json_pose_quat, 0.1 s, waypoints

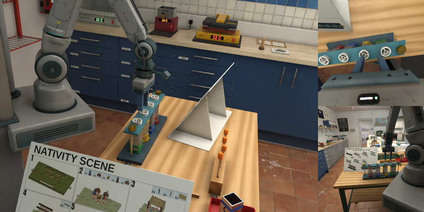R 336 -197 187, 1 0 -100, -81 -58 0, 39. Base. Camera -243 -1072 714, 54 71 -45, 82 -57 8
{"arm": {"position": [0.336, -0.197, 0.187], "rotation": [0.000, -0.889, 0.457, -0.004], "gripper": 0.039}, "base": [0.000, 0.000, 0.000]}

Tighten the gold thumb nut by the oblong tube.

{"arm": {"position": [0.276, -0.246, 0.187], "rotation": [-0.003, -0.996, 0.089, -0.001]}, "base": [0.000, 0.000, -0.001]}
